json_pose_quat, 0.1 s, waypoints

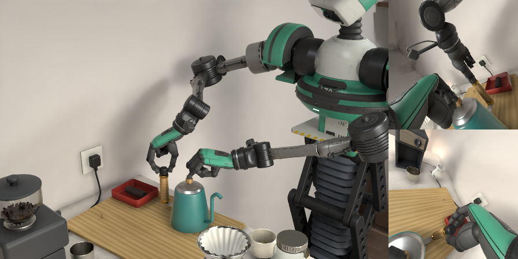R 454 -330 164, 1 1 -100, 70 -72 0, 22, tips 15 29 124, 24 66 125, 6 65 124, -10 42 56, -22 42 51. L 440 -219 172, 44 -48 -76, -51 56 -65, 0, tips 21 -44 80, 17 -51 125, 6 -44 75, -10 -40 66, -22 -39 60. Base. Camera 1292 697 811, -64 -68 -37, -72 69 -1
{"right": {"position": [0.454, -0.330, 0.164], "rotation": [0.004, -0.926, -0.377, -0.004], "gripper": 0.022, "thumb": [0.015, 0.029, 0.124], "index": [0.024, 0.066, 0.125], "middle": [0.006, 0.065, 0.124], "ring": [-0.010, 0.042, 0.056], "little": [-0.022, 0.042, 0.051]}, "left": {"position": [0.440, -0.219, 0.172], "rotation": [0.127, -0.339, 0.875, -0.322], "gripper": 0.000, "thumb": [0.021, -0.044, 0.080], "index": [0.017, -0.051, 0.125], "middle": [0.006, -0.044, 0.075], "ring": [-0.010, -0.040, 0.066], "little": [-0.022, -0.039, 0.060]}, "base": [0.000, 0.000, 0.000]}

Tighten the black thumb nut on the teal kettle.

{"right": {"position": [0.454, -0.331, 0.163], "rotation": [0.006, -0.757, -0.654, -0.001], "gripper": 0.024, "index": [0.024, 0.068, 0.125], "middle": [0.006, 0.067, 0.124], "ring": [-0.010, 0.043, 0.056], "little": [-0.021, 0.041, 0.052]}, "left": {"position": [0.441, -0.219, 0.165], "rotation": [0.124, -0.342, 0.875, -0.320], "thumb": [0.021, -0.045, 0.080], "index": [0.017, -0.048, 0.123], "middle": [0.006, -0.043, 0.075], "ring": [-0.010, -0.040, 0.067], "little": [-0.022, -0.039, 0.059]}}
